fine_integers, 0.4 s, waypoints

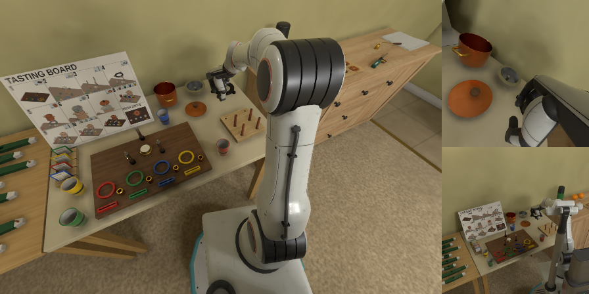R 726 42 44, 0 2 -100, 96 29 0, 15, tips 24 41 155, 24 92 157, 8 62 105, -14 57 94, -30 55 85. Base. Camera 13 144 614, 57 -10 -82, -17 -99 0
72597,4234,4380,-18655,-25151,-189,1497,2408,4080,15469,2437,9227,15657,848,6189,10487,-1387,5727,9354,-2996,5505,8490,0,0,0

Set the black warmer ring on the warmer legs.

78717,-1645,2946,-20179,-24043,-40,1501,2412,4063,15425,2411,9226,15645,836,6194,10505,-1394,5714,9350,-2956,5512,8500,0,14,0
